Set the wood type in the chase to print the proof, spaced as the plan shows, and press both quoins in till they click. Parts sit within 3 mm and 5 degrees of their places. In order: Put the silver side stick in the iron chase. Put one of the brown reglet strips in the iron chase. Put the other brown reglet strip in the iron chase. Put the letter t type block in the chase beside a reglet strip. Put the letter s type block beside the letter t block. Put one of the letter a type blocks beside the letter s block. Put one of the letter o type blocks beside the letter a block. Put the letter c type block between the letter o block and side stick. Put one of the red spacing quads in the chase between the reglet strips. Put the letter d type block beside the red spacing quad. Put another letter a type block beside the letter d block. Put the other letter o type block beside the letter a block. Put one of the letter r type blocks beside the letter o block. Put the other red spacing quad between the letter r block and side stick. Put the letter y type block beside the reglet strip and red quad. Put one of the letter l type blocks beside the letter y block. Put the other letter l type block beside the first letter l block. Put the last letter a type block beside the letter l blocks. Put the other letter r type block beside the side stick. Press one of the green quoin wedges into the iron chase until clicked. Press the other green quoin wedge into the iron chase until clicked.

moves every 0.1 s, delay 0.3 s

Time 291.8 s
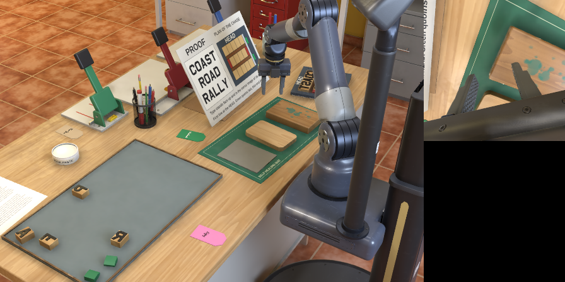C536 R552781715500600500600500506052e577673650

R450500468500492501503
R448500467500492500500
R449501468500491500500
R450501468499491501500
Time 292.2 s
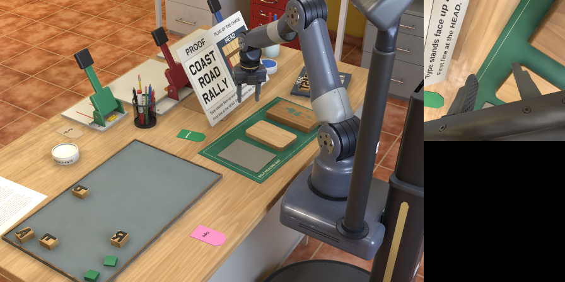C536 R526781699500600500598500520055e568672643

R449502468499492501500
R449502468500492500500
R449502468500491500500
R450503468500492501500
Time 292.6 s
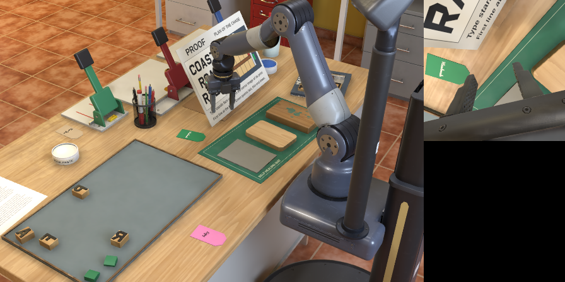C536 R507782686500600500595500531055e557674638

R449503468500492501500
R449503468499491501500
R449503468499491500500
R450503469500492500500
